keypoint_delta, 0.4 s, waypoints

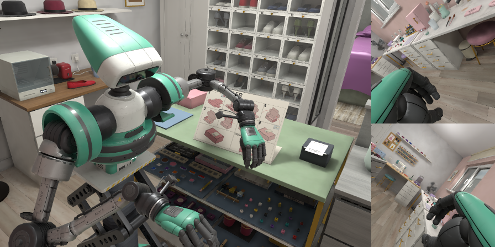R 63 555 463, 53 75 -40, 60 -67 -44, 24, tips 15 27 125, 24 67 125, 6 66 125, -10 40 67, -21 39 59. L 242 587 876, 4 98 -18, -15 18 97, 14, tips 15 -33 125, 21 -61 125, 4 -61 125, -12 -62 121, -28 -64 109. Base. Camera 1594, 1 44 90, 100 -3 0

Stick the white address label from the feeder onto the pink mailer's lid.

R500500499502498499497504503t500500500i500500499m500500500r500500500l500500500 L500500500t501501499i500500500m500500500 B558500500
